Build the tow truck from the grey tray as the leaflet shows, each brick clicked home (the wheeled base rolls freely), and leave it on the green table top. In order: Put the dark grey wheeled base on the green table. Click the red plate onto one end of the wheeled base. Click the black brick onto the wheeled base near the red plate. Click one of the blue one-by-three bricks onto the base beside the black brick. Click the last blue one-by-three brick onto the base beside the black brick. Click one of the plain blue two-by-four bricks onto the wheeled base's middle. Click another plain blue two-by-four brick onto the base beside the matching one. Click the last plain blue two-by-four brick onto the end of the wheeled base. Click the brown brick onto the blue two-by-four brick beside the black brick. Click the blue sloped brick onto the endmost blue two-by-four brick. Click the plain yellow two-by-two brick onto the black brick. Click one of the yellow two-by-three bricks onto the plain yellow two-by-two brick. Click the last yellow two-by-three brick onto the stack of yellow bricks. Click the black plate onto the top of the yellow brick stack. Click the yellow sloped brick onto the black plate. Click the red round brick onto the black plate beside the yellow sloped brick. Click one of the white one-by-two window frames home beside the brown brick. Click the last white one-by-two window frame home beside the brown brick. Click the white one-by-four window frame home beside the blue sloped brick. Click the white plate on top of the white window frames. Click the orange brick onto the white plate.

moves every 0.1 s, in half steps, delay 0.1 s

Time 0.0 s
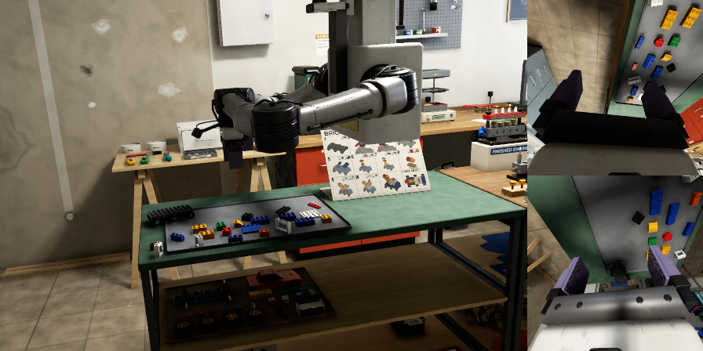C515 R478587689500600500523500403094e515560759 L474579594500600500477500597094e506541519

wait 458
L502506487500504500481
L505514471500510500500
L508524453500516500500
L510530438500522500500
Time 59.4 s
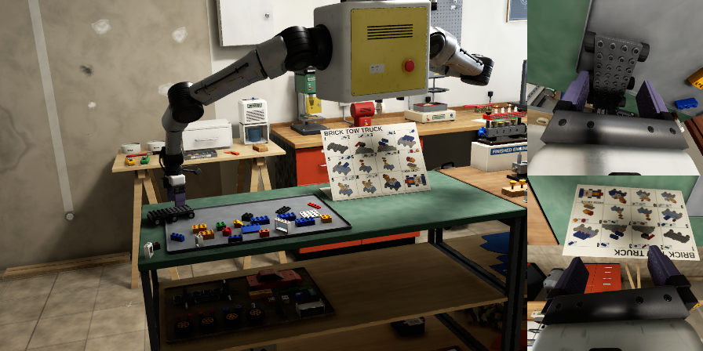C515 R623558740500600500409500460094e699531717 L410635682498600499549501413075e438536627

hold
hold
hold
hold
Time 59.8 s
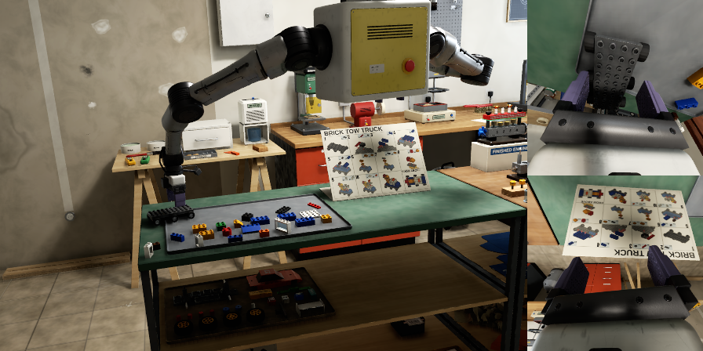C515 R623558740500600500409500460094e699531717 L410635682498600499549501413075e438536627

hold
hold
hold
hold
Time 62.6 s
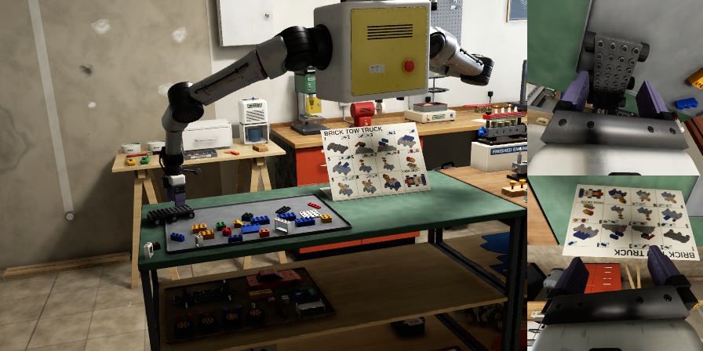C515 R623558740500600500409500460094e699531717 L410635682498600499549501413075e438536627

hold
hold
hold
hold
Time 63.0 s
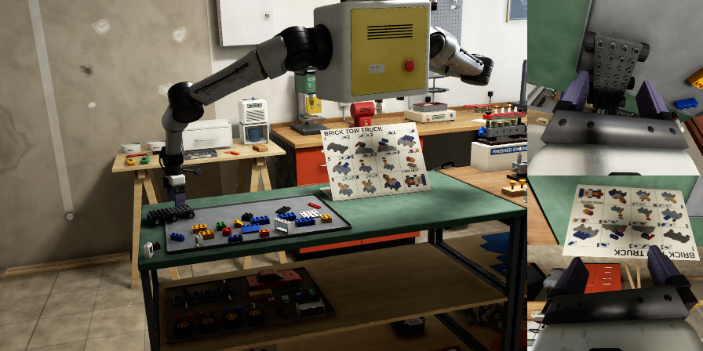C515 R623558740500600500409500460094e699531717 L410635682498600499549501413075e438536627

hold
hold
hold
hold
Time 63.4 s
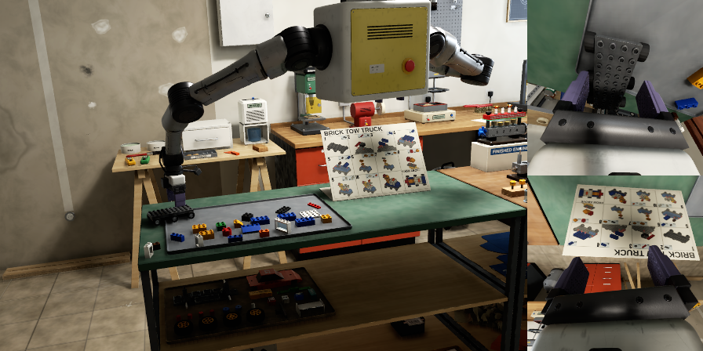C515 R623558740500600500409500460094e699531717 L410635682498600499549501413075e438536627

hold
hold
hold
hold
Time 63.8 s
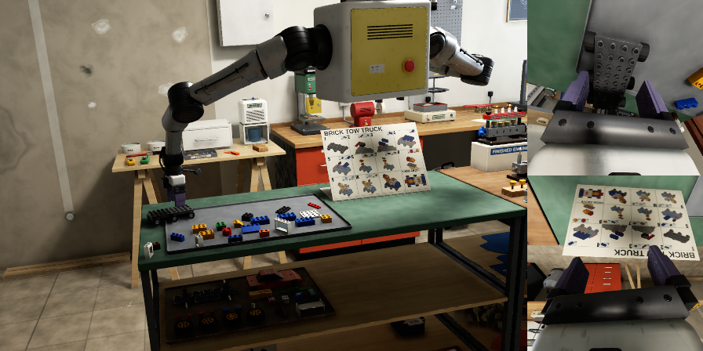C515 R623558740500600500409500460094e699531717 L410635682498600499549501413075e438536627

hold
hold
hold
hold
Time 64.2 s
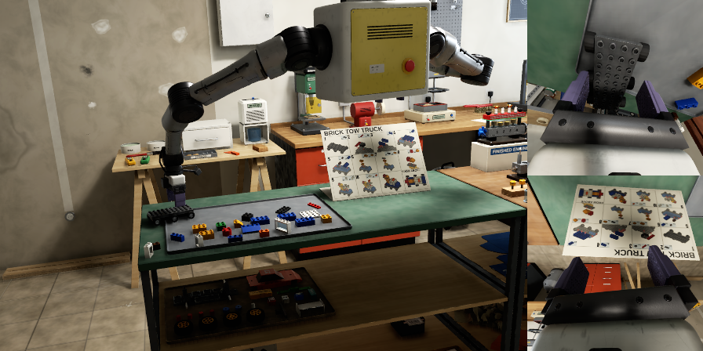C515 R623558740500600500409500460094e699531717 L410635682498600499549501413075e438536627

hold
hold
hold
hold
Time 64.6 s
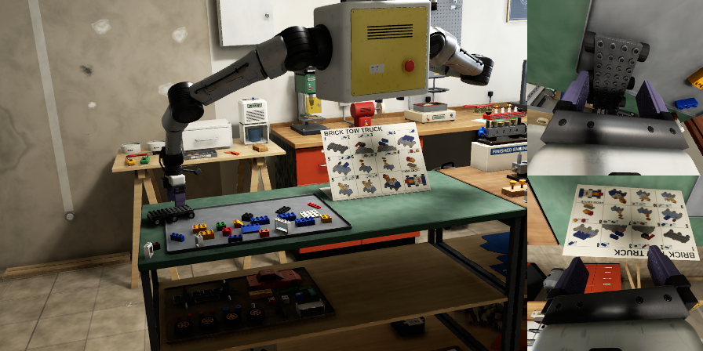C515 R623558740500600500409500460094e699531717 L410635682498600499549501413075e438536627

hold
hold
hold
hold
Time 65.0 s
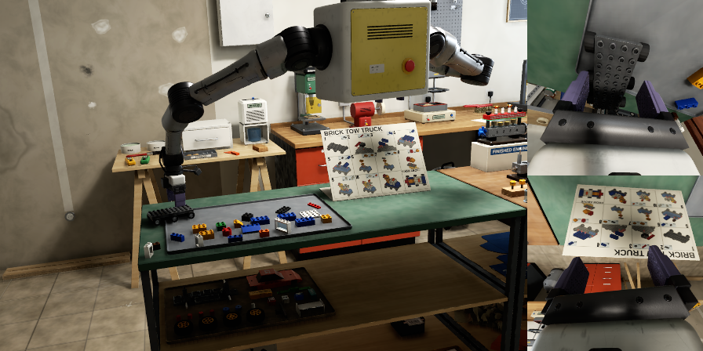C515 R623558740500600500409500460094e699531717 L410635682498600499549501413075e438536627

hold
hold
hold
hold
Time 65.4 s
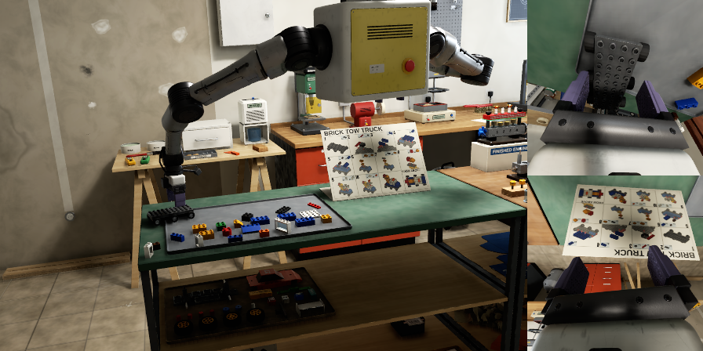C515 R623558740500600500409500460094e699531717 L410635682498600499549501413075e438536627

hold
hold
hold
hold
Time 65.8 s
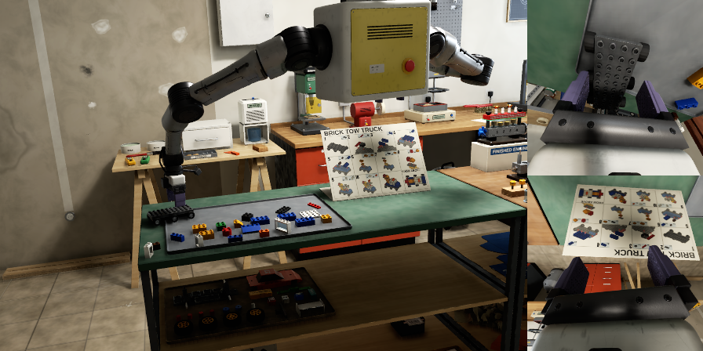C515 R623558740500600500409500460094e699531717 L410635682498600499549501413075e438536627

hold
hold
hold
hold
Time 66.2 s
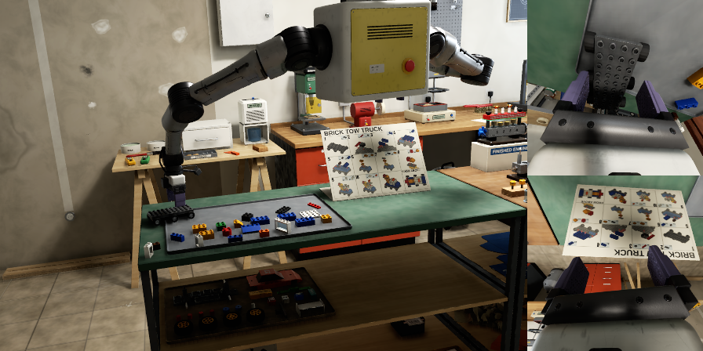C515 R623558740500600500409500460094e699531717 L410635682498600499549501413075e438536627

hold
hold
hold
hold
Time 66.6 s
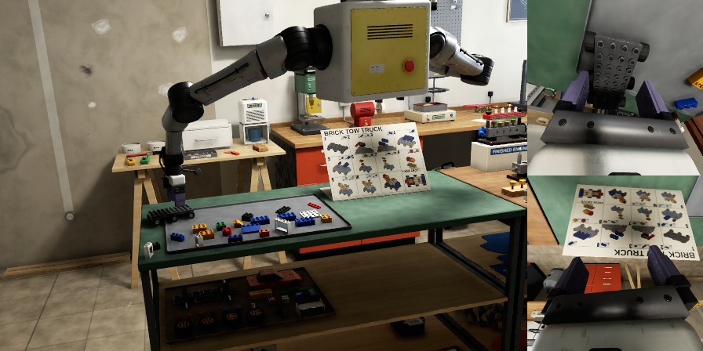C515 R623558740500600500409500460094e699531717 L410635682498600499549501413075e438536627

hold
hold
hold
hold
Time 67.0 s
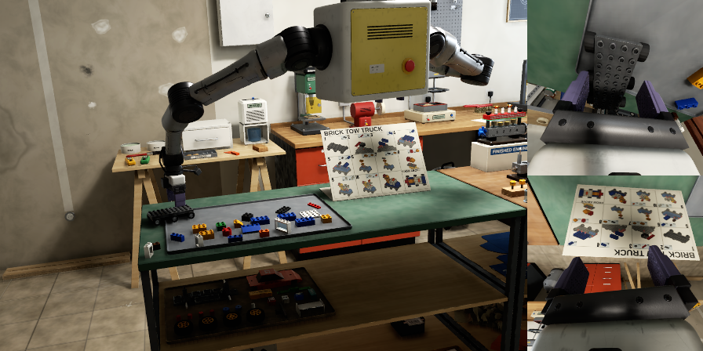C515 R623558740500600500409500460094e699531717 L410635682498600499549501413075e438536627

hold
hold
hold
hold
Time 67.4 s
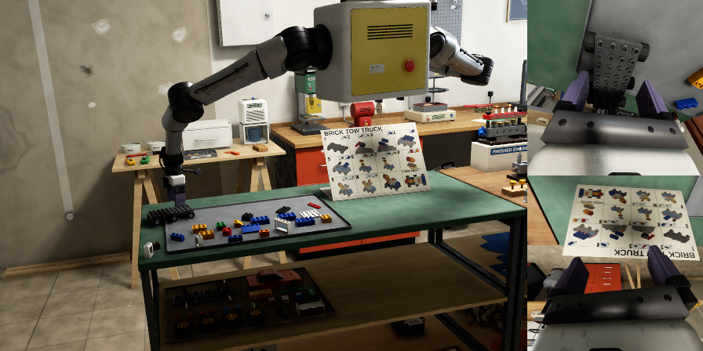C515 R623558740500600500409500460094e699531717 L410635682498600499549501413075e438536627

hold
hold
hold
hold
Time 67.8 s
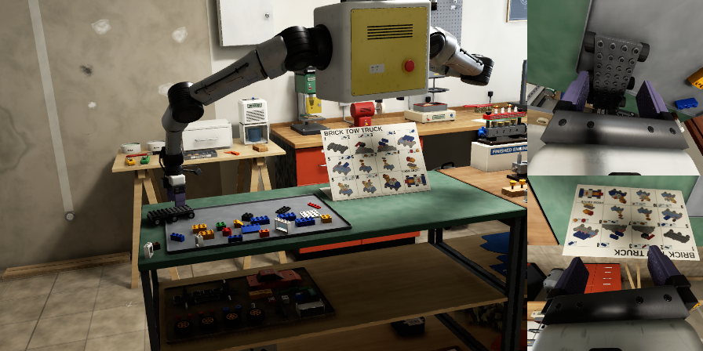C515 R623558740500600500409500460094e699531717 L410635682498600499549501413075e438536627

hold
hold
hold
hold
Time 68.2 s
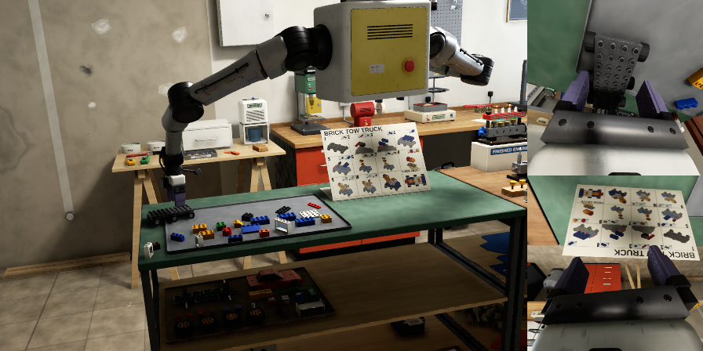C515 R623558740500600500409500460094e699531717 L410635682498600499549501413075e438536627

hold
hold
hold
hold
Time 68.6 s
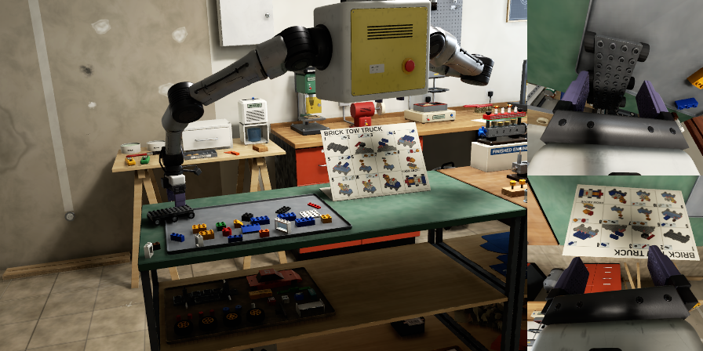C515 R623558740500600500409500460094e699531717 L410635682498600499549501413075e438536627

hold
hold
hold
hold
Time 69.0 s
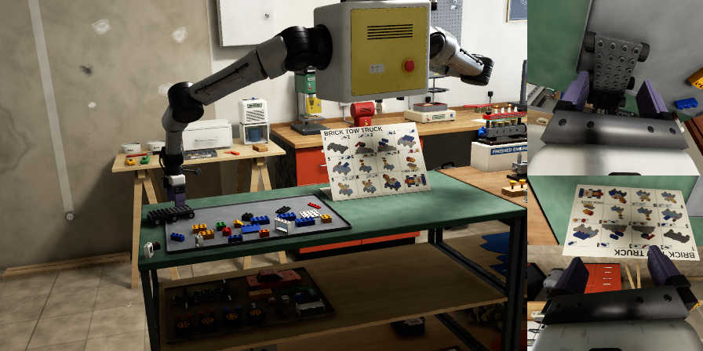C515 R623558740500600500409500460094e699531717 L410635682498600499549501413075e438536627

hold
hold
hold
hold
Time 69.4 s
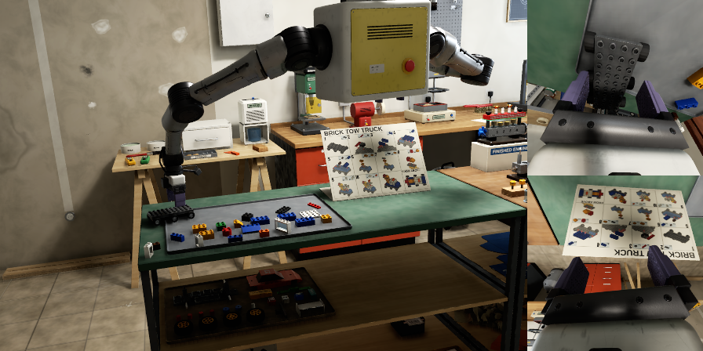C515 R623558740500600500409500460094e699531717 L410635682498600499549501413075e438536627

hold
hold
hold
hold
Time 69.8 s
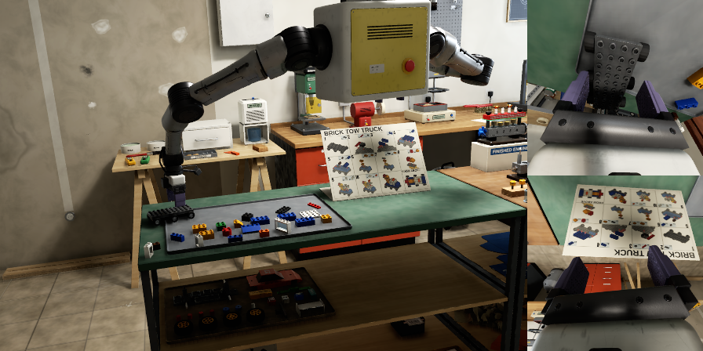C515 R623558740500600500409500460094e699531717 L410635682498600499549501413075e438536627

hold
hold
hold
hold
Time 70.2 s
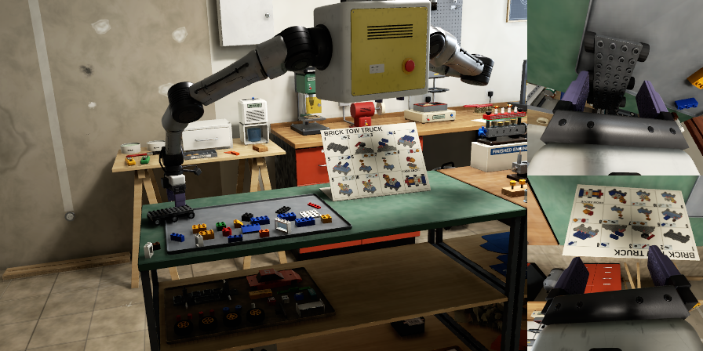C515 R623558740500600500409500460094e699531717 L410635682498600499549501413075e438536627

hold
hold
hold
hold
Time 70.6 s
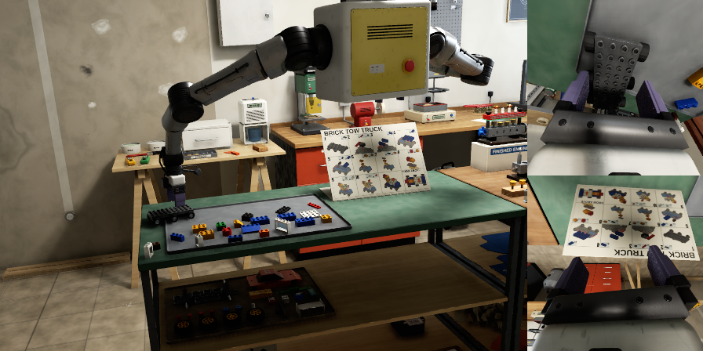C515 R623558740500600500409500460094e699531717 L410635682498600499549501413075e438536627

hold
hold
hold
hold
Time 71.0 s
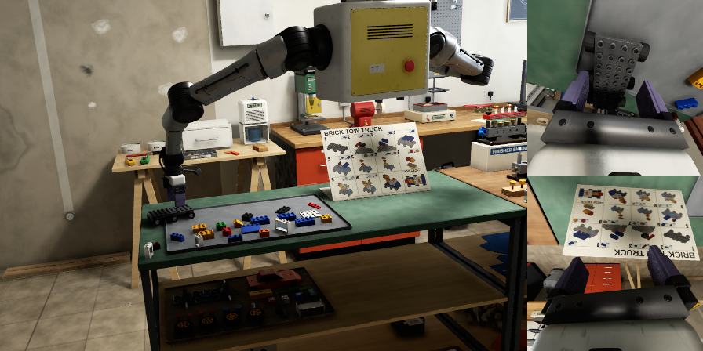C515 R623558740500600500409500460094e699531717 L410635682498600499549501413075e438536627

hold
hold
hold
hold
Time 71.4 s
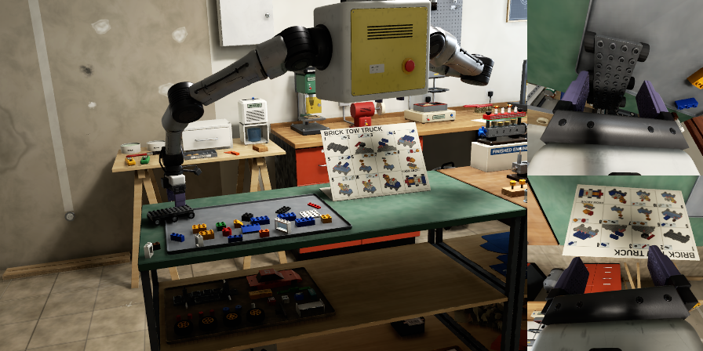C515 R623558740500600500409500460094e699531717 L410635682498600499549501413075e438536627

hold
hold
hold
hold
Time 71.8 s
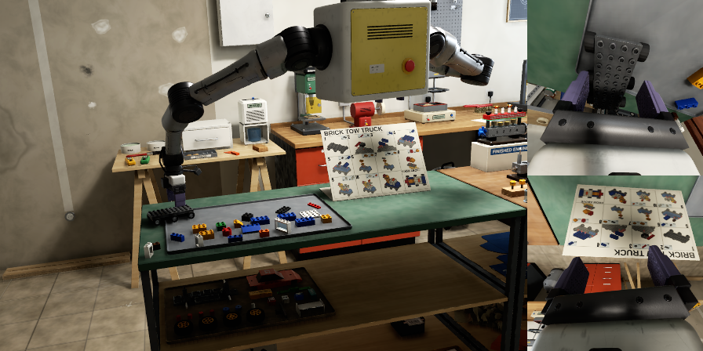C515 R623558740500600500409500460094e699531717 L410635682498600499549501413075e438536627

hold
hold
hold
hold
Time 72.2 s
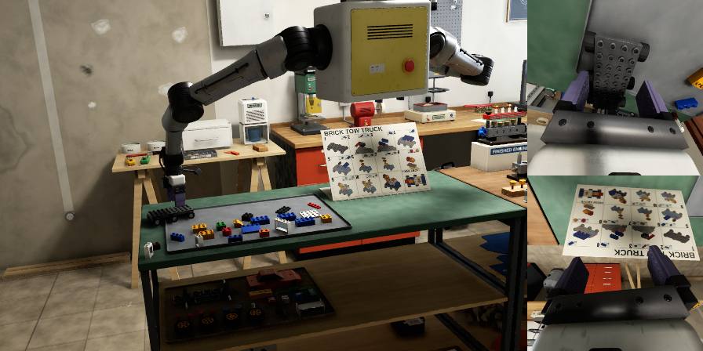C515 R623558740500600500409500460094e699531717 L410635682498600499549501413075e438536627

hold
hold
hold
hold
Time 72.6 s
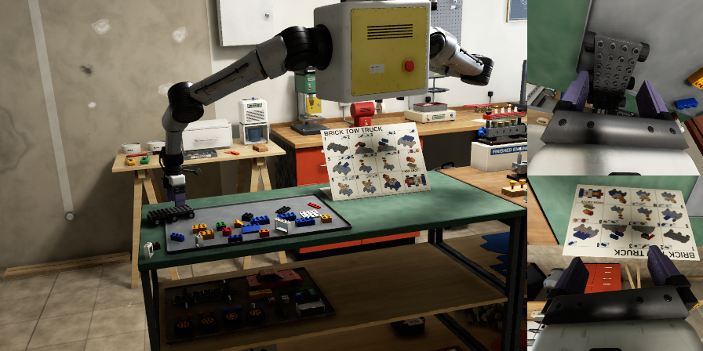C515 R623558740500600500409500460094e699531717 L410635682498600499549501413075e438536627

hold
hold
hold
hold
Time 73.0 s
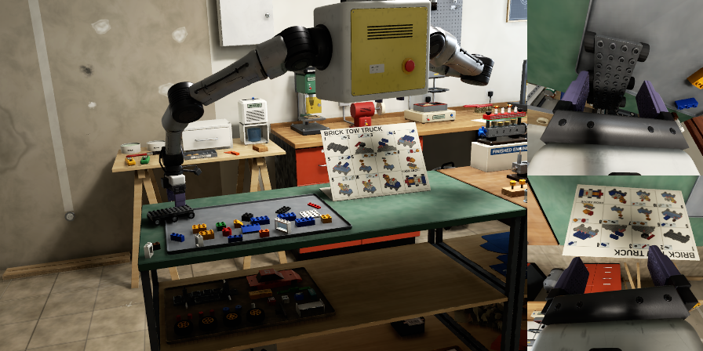C515 R623558740500600500409500460094e699531717 L410635682498600499549501413075e438536627

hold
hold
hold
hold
